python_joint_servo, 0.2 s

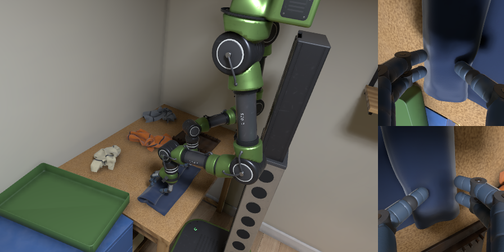R joints -46 -17 97 10 -87 53, 301 -38 61, 46 -6 -88, 88 -12 47, 33, tips 0 -25 145, 12 24 147, -12 25 147. L joints -12 -25 102 1 -89 4, 317 173 59, 46 -7 -88, -87 12 -47, 34, tips 0 26 145, 12 -25 147, -12 -25 147. Torso joints 816. Base. Camera -36 956 939, 25 -81 -52, -92 -37 13
right.servo_j([-0.811, -0.290, 1.687, 0.169, -1.522, 0.927])
right.gripper.move(0.033)
right.move_thumb(0.000, -0.025, 0.145)
right.move_index(0.012, 0.024, 0.147)
right.move_middle(-0.012, 0.025, 0.147)
left.servo_j([-0.210, -0.441, 1.787, 0.020, -1.554, 0.070])
left.gripper.move(0.034)
left.move_thumb(0.000, 0.026, 0.145)
left.move_index(0.012, -0.025, 0.147)
left.move_middle(-0.012, -0.025, 0.147)
torso.move(0.816)
base.move(0.000, 0.000, 0.000)

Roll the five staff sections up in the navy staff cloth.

right.servo_j([-0.812, -0.286, 1.673, 0.168, -1.512, 0.926])
right.gripper.move(0.036)
right.move_thumb(0.000, -0.028, 0.146)
right.move_index(0.012, 0.025, 0.147)
right.move_middle(-0.012, 0.025, 0.146)
left.servo_j([-0.210, -0.439, 1.779, 0.020, -1.548, 0.070])
left.move_thumb(0.000, 0.026, 0.146)
